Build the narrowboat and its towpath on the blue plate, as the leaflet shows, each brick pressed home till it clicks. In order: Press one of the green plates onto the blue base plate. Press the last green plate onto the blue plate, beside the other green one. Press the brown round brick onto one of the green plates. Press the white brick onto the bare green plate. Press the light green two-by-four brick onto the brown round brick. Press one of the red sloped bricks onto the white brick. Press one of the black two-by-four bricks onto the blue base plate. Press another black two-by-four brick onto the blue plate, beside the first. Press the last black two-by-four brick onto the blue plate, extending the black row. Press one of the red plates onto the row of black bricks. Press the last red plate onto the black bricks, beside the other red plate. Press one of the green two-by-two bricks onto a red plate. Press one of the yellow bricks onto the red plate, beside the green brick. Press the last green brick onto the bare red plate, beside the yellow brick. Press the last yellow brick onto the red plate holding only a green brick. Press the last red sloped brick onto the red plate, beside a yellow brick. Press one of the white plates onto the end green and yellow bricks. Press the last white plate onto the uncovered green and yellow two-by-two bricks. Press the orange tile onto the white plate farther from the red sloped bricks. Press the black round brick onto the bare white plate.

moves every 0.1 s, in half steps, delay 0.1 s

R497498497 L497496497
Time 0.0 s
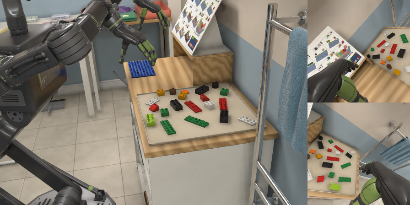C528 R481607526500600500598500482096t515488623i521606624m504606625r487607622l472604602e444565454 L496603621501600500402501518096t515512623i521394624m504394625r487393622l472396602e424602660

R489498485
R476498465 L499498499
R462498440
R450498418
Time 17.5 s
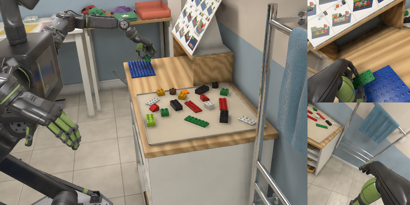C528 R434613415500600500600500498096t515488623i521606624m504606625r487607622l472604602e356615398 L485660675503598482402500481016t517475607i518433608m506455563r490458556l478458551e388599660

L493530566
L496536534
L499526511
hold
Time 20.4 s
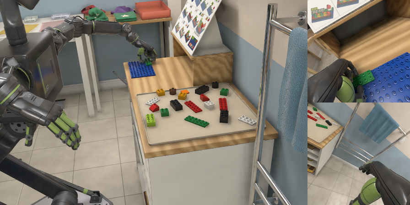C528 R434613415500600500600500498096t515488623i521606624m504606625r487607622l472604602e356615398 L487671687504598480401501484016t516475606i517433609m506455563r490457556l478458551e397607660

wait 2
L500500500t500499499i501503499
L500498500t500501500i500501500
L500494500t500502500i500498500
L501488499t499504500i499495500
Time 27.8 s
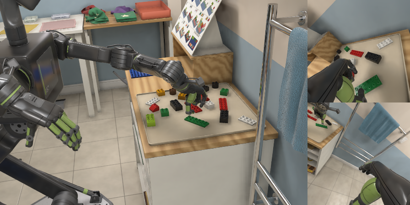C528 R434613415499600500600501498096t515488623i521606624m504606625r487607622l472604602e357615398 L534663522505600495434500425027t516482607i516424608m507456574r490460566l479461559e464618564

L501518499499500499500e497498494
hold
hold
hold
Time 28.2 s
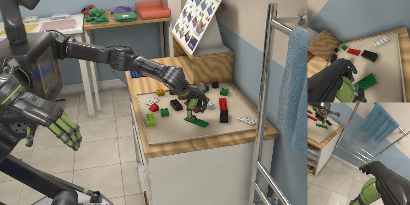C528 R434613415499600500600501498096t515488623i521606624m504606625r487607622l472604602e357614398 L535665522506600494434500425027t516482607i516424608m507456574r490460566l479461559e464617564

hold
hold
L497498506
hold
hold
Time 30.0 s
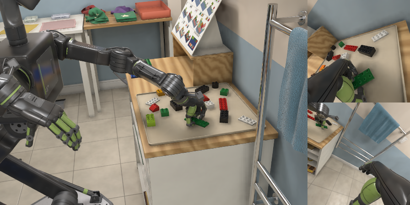C528 R434613415499600500600501498096t515488623i521606624m504606625r487607622l472604602e357614398 L534673522506600494433500426020t516478607i517429608m507456574r490460566l479461559e463620564

Lt501498500i501505500
L499500501t501496500i499500500
Lt500499499i500501499
Lt500497498i500504498m500500498r500500497l500500498
L500502503i501505498m500500497
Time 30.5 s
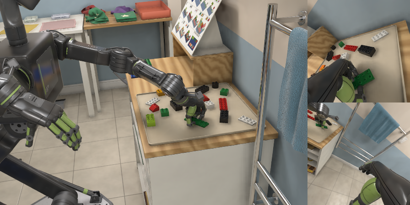C528 R434613415499600500600501498096t515488623i521606624m504606625r487607622l472604602e357614398 L534673522506600494433500426017t517476606i517433607m507456574r490460566l479461559e463620564

Lt500496499i501505499m500500497r500500497l501500497
Lm500500497r500500497
Lm500500497r500500497l501499498
Lm500500497r500500497l500500498
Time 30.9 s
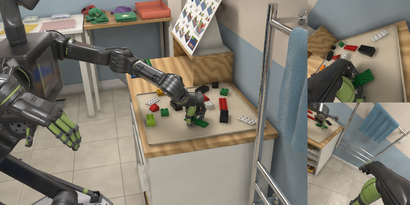C528 R434613415500600500600500498096t515488623i521606624m504606625r487607622l472604602e357614398 L533673522506600494433500426016t517475606i518433608m507456570r490460562l479461556e463620564

hold
L500502503m500500497r500500497l500500498
hold
L500498503m500500497r500499498l500499498
L500484503
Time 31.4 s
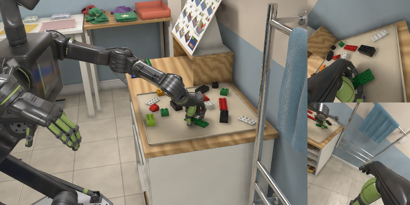C528 R434613415500600500600500498096t515488623i521606624m504606625r487607622l472604602e357614398 L533673522506600494433500426015t517475606i518433608m507456566r491460558l479460553e463620564

L498464507e505476514
L492446524499502499500i501506498m500499498r499499499l500499499e515462543
L485440546499506499500
L475456574500508500500
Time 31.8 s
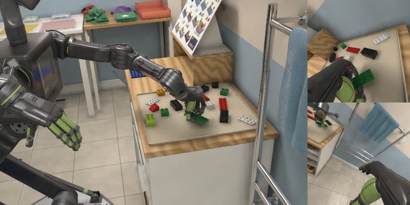C528 R434613415499600500600501498096t515488623i521606624m504606625r487607622l472604602e357615398 L533666523507600494432500426016t517475607i518433608m507456563r490459557l479459552e465615569

L470478592499510501500r500499499l500499499
L468494602499512501500
L467498603497512500500
L465500602497514500500e469502620
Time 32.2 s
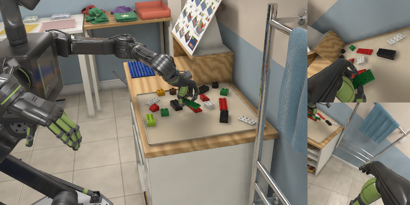C528 R434613415499600500600501498096t515488623i521606624m504606625r487607622l472604602e357615398 L528660541507600493427500431016t517475607i518433608m507455562r490458556l478458551e465614593

L467500600497516500500e462494613
L467500600499516501500e452498608
L467500600497516500500e441506605
L468500602497516500500
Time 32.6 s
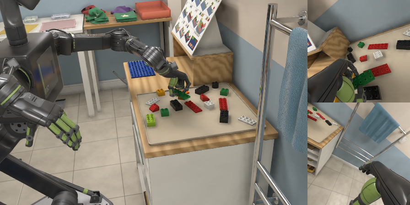C528 R434613415500600500600500498096t515488623i521606624m504606625r487607622l472604602e357615398 L520660562507599491420500440016t517475607i518433608m507455562r490458556l478458551e457615618

L468500602497518500500
L468500602497518500500
L468498602497518500500
L470498600497518500500
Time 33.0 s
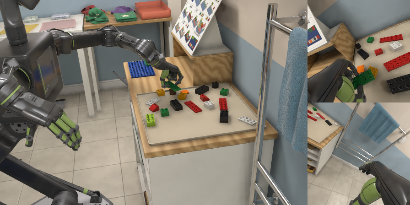C528 R434613415499600500600501498096t515488623i521606624m504606625r487607622l472604602e356615398 L514660584507599488413500451016t517475607i518433608m507455562r490458556l478458551e441615638

L470500600496518498500
L470500600496516498500
L468500602497516500500
L470498600497516500500
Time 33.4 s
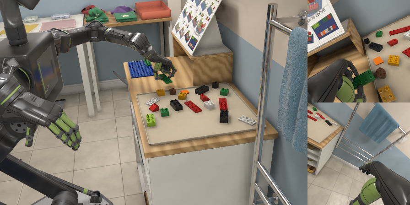C528 R434613415500600500600500498096t515488623i521606624m504606625r487607622l472604602e356615398 L507660606506599486407500463016t517475607i518433608m507455562r490458556l478458551e421612652

L470498600496516498500
L470498600496514498500
L470500600497514500500
L470500600499512499500
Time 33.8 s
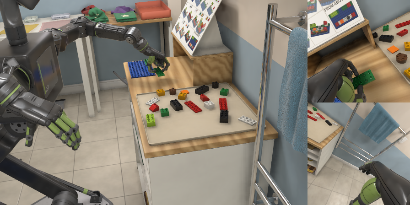C528 R434613415500600500600500498096t515488623i521606624m504606625r487607622l472604602e356615398 L500660627505598483403500474016t517475607i518433608m507455562r490458556l478458551e403607659

L471504599499512499500
L471512593500510500500
L475524582500508500500
L485534554
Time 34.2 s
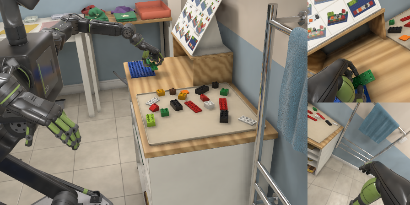C528 R434613415500600500600500498096t515488623i521606624m504606625r487607622l472604602e356615398 L493661648504598481402500482016t517475607i518433608m507455562r490458556l478458551e393603660

L494534527
L500522506
hold
hold
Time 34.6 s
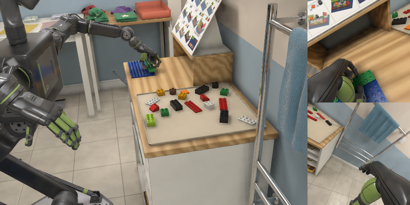C528 R434613415500600500600500498096t515488623i521606624m504606625r487607622l472604602e356615398 L491668656504598481401501484016t517475607i518433608m507455562r490458556l478458551e392603660

hold
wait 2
L503500497
hold
L503500497
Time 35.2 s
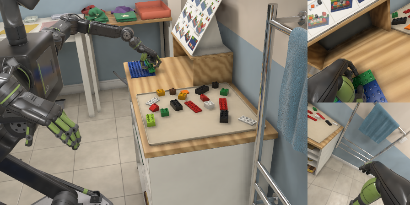C528 R434613415500600500600500498096t515488623i521606624m504606625r487607622l472604602e356615398 L491668655504598481401501484016t517475607i518433608m507455562r490458556l478458551e392603660

hold
hold
hold
L497504500497500506500
L496510501497498508500
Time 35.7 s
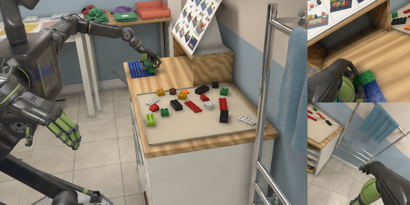C528 R434613415500600500600500498096t515488623i521606624m504606625r487607622l472604602e356615398 L491668655504598481401501484016t517475607i518433608m507455562r490458556l478458551e392603660

L499510501498498507500
L503508503
L506504503
hold
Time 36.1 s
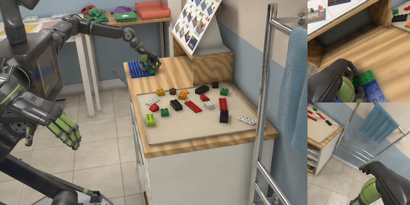C528 R434613415500600500600500498096t515488623i521606624m504606625r487607622l472604602e356615398 L491670656499598480401496483016t517475607i518433608m507455562r490458556l478458551e394604660

L500500500
L497500500
L496500498
L497500494
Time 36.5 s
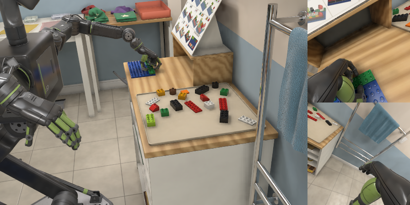C528 R434613415500600500600500498096t515488623i521606624m504606625r487607622l472604602e356615398 L491670656499598480401496483016t517475607i518433608m507455562r490458556l478458551e394604660

L503500494
L507500496
L506500500
L501502501
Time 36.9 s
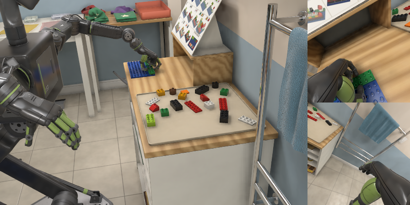C528 R433613415500600500600500498096t515488623i521606624m504606625r487607622l472604602e356615398 L491670655499598480401496483016t517475607i518433608m507455562r490458556l478458551e394604660

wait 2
L501500501t499499499i500503498
L501498501t500501500i500501500
L501494501t500502500i500498500
L501488499t500504500i500495500
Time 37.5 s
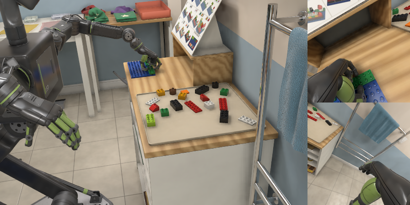C528 R434613415500600500600500498096t515488623i521606624m504606625r487607622l472604602e356615398 L491670656499598480401496484016t517475607i518433608m507455562r490458556l478458551e394604660

L501482499t500503500m500500501
L501480499i499497500m500501505r500502503l500501501
L501486499m500502507r500502506l501502505
Lt500499500m500502507r500501505l500502504
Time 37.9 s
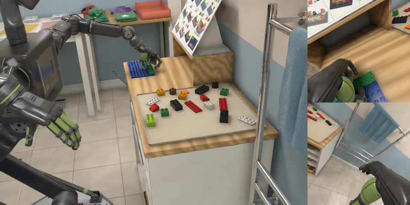C528 R434613415500600500600500498096t515488623i521606624m504606625r487607622l472604602e356615398 L491667656499598480401496483022t517479607i517428608m507456564r490458557l478458551e393603660

Lm500500506r500500503l501502506
Lm500499504r500500502
Lt501494500i501506500m500499503r500500505l501500504
L500500500506500500500t501488500i502512500r500500504l500500502
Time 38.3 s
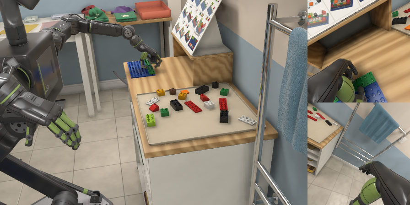C528 R434613415500600500600500498096t515488623i521606624m504606625r487607622l472604602e356615398 L491667655499598480401496483021t517478607i517428608m507457573r490460562l479461558e393603660

L500500500510500499500i501512500
L500500500513502499500i500505500
L501500499514502501500t500496500i500504500
L501500499514502501500i500501500
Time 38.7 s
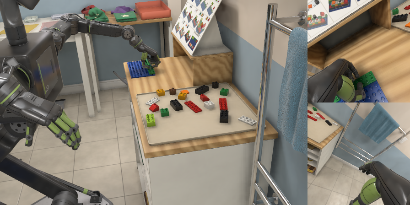C528 R434613415500600500600500498096t515488623i521606624m504606625r487607622l472604602e356615398 L491667656500599486401497484003t518467607i518440608m507456574r490460566l479461560e393603660

L501502499513502499500t500501498i502508497m500500499r500500499l500500499
L500502500513502499500t499502499i500502499m499500500r499500500l501500500
L500502500513502499500t500496497i501505497r500500499
L500506500t502487493i502510494m500500497r500500497l500499498
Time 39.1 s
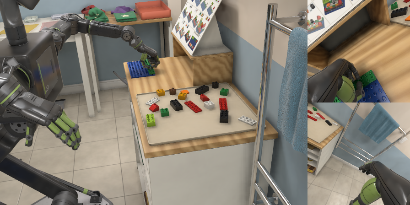C528 R434613415500600500600500498096t515488623i521606624m504606625r487607622l472604602e356615398 L491667656500600496401499485000t518466606i519445607m506456574r490460566l479461559e393603660

L500510500503500500500t500499500i500500501m500500501r501500500l500499500
L499518499t500503503i499495504r500500501l500500501
L499524499t499503503r500500502
L494534497i499495503
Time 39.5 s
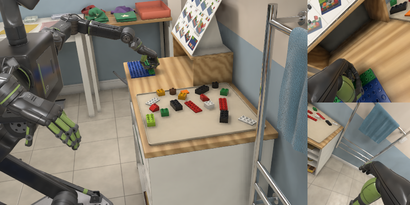C528 R434613415500600500600500498096t515488623i521606624m504606625r487607622l472604602e356615398 L490669657501600499401501485000t518462605i519447605m506457574r490460565l479460559e393603660

L493544498i499494504
L493550498t499503503i498494504
L493552498t500504504i498493505
Lt500501502i499497504m500500499
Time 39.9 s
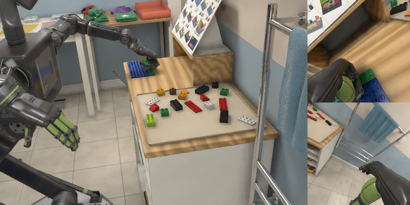C528 R433613415500600500600500498096t515488623i521606624m504606625r487607622l472604602e357614398 L490670656503600499401503485000t518461603i519446604m506456575r490460566l479461560e392603660

L493544498t501496500i500502502m500500497r500500497l500500498
L497522500t502491497i501507499l501500497
L500498500t502487495i502510497m500500497r500500497
L501482499t502490496m500500497r500500497l501499497
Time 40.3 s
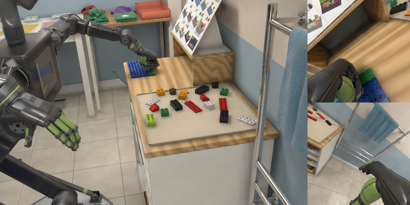C528 R433613415500600500600500498096t515488623i521606624m504606625r487607622l472604602e357614398 L490670656502600499401502485000t518459602i520447602m506456572r490460564l479461558e393603660

L501474499t500505504i499495505m500500502r500500502l500500502
L500478500i499495504r500500502l500500502
Ll500501502
Lm500500502r500500502l500500502
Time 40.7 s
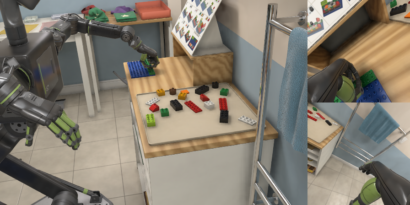C528 R434613415500600500600500498096t515488623i521606624m504606625r487607622l472604602e356615398 L490667656500600499401500485000t518461606i519444607m506457573r490460564l479461558e392603660

Lm500500501
L503498500t500508500i499492500l500500501
L500488500t498518500i497481499
L501480499
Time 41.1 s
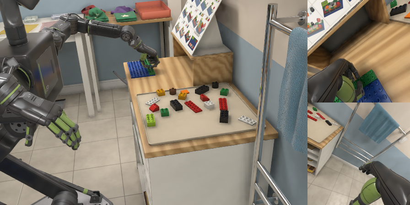C528 R434613415500600500600500498096t515488623i521606624m504606625r487607622l472604602e356615398 L490667656500600499401500485002t518465607i518441608m506456574r490460566l479461560e392603660

L501472499t499510500
L501474499i500498500
L501484499
hold
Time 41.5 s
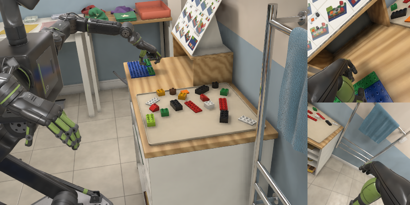C528 R434613415500600500600500498096t515488623i521606624m504606625r487607622l472604602e356615398 L490661656500600499401500485026t516481607i516424608m506456574r490460566l479461560e391602660

hold
Li500499501
Lt500503505i500495507m500500506
Lt502512514i502485515m499494525
Lt501522516i502476514m499470544
Lt498525509i506479507m501448540
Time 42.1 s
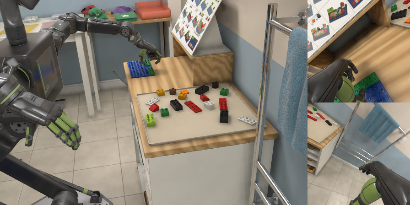C528 R434613415500600500600500498096t515488623i521606624m504606625r487607622l472604602e356615398 L490661656500600499401500485035t517486614i516416617m505457585r490460566l479461560e391602660

Lt499517502m503450523
Lt498507500m500469505
Lt499503500i502498500m500484500
hold
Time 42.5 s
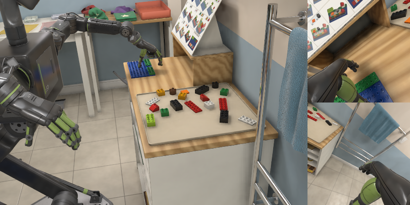C528 R434613415500600500600500498096t515488623i521606624m504606625r487607622l472604602e356615398 L490661656500600499401500485096t516511623i522395624m507401626r490460566l479461560e391602660

Li501500500
L500492500t500491501i500512501m500510500
L501472499t500487501i500515501m500512500
L508456488500502500500t500486501i500513501m500512500
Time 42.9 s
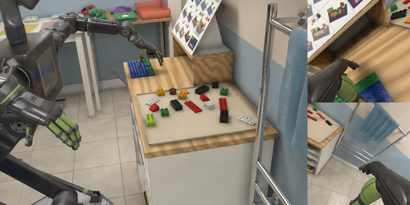C528 R434613415500600500600500498096t515488623i521606624m504606625r487607622l472604602e356615398 L490661656500600499401500485096t515509624i523398625m507396625r490460566l479461560e391602660

L518454457500510500500t500488500i500512500m500512500
L525464426500520500500t499488500i500512500m500512500
L533478408500530500500t500488500i500511500m500512500
L534492404500536500500t500496500i500505500m500505500
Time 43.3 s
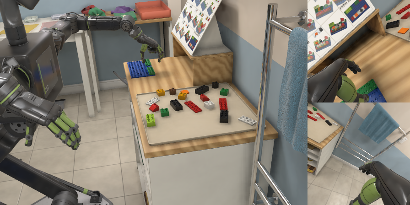C528 R433613415500600500600500498096t515488623i521606624m504606625r487607622l472604602e356615398 L493652648500600499400500492061t515492625i523417625m506414625r490460566l479461560e394603660

L534500401501542501500t500497500i500503500m500505500
L534500401500546500500t500501500m500501500
L533498402500548500500t501488499i500507499m500507499r500499499l500500499
L533498402500548500500t500498500i500501500m500502500r499500500l501500500
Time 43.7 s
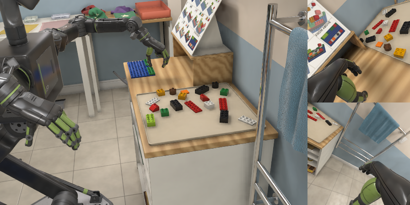C528 R434613415500600500600500498096t515488623i521606624m504606625r487607622l472604602e356615398 L500651627500600500403500523049t515486625i523423626m506421625r490460566l479461560e405607658

L534498401499548501500i500498500l501500500e571518474
L533500402499546501500r500500501e574514468
L533502402500542500500m500499500e574514462
L531510407499536499500
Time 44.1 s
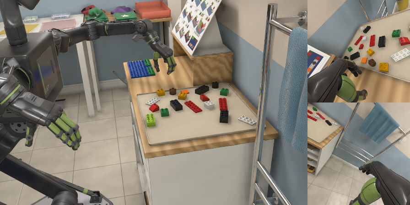C528 R434613415500600500600500498096t515488623i521606624m504606625r487607622l472604602e356615398 L508651603499600500419499558045t515484625i523423625m506423625r490460566l479461560e425612650

L528526418499530499500
L522542434500522500500
L512544462
L505534487
